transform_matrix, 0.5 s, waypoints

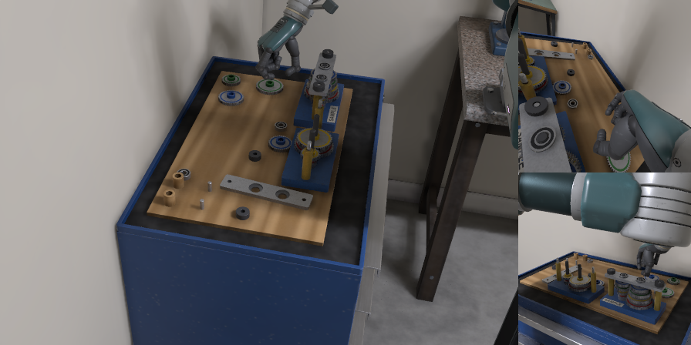R 530 -323 84, -13 16 -98, 76 64 0, 17, tips 17 24 107, 17 69 108, 6 44 74, -10 40 66, -22 39 59. Base. Camera 334 950 831, 14 -77 -62, -98 -21 3
matrix: -0.631 0.765 -0.133 0.530 0.747 0.645 0.163 -0.323 0.211 0.004 -0.978 0.084; gripper: 0.017; thumb: 0.017 0.024 0.107; index: 0.017 0.069 0.108; middle: 0.006 0.044 0.074; ring: -0.010 0.040 0.066; little: -0.022 0.039 0.059
base: 0.000 0.000 0.000

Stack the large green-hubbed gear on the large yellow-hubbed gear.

matrix: -0.633 0.764 -0.124 0.563 0.748 0.645 0.159 -0.396 0.201 0.008 -0.980 0.041; index: 0.017 0.070 0.108; middle: 0.006 0.043 0.073; little: -0.021 0.039 0.058
